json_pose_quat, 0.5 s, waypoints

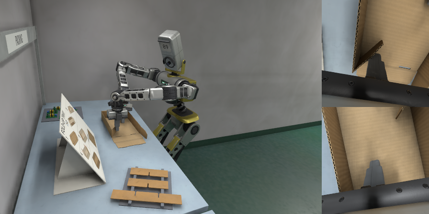R 448 43 18, 19 42 -89, 98 -7 18, 0. L 533 168 40, 1 1 -100, -100 7 -1, 0. Base. Camera 901 1179 615, -51 -78 -36, -85 52 9
{"right": {"position": [0.448, 0.043, 0.018], "rotation": [0.086, -0.697, -0.676, -0.222], "gripper": 0.000}, "left": {"position": [0.533, 0.168, 0.040], "rotation": [0.004, -0.681, 0.733, 0.000], "gripper": 0.000}, "base": [0.000, 0.000, 0.000]}

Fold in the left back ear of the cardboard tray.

{"right": {"position": [0.449, 0.045, 0.003], "rotation": [0.087, -0.698, -0.677, -0.218]}, "left": {"position": [0.549, 0.151, 0.040], "rotation": [0.002, -0.680, 0.733, -0.001]}}
